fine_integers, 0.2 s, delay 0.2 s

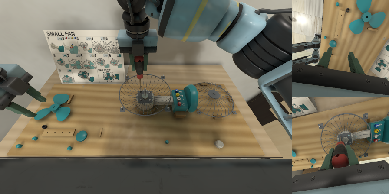R 521 25 259, 1 1 -100, 4 -100 -1, 33. L 369 352 227, -1 0 -100, 100 -1 -1, 46. Base. Head 0 55. Camera 201 0 515, 58 0 -82, 0 -100 0
52071,2463,25912,-31333,-570,-237,3250,36943,35247,22671,-22255,-22110,44,4575,0,0,0,12,9543

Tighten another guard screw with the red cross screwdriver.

52105,2318,25500,-28200,13827,-54,0,36977,35248,22659,-22254,-22108,49,4575,0,-2,0,12,9541
